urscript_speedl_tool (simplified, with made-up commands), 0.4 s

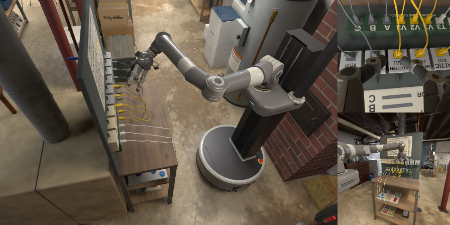R -201 824 950, -69 68 -25, 24 -11 -97, 26, tips 0 -26 176, 30 124 157, 0 24 178, -30 122 160. Base. Camera 1919, 3 77 63, 100 -3 0

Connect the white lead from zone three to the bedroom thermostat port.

speedl(in_tool([0.180, 0.104, -0.061, 0.06, 0.19, 0.62]), a=5)
rq_move(209)
set_thumb([0.000, 0.000, 0.000])
set_index([0.000, 0.000, 0.000])
set_middle([0.000, 0.000, 0.000])
set_ring([0.000, 0.000, 0.000])
set_base([0.000, 0.000, 0.000])
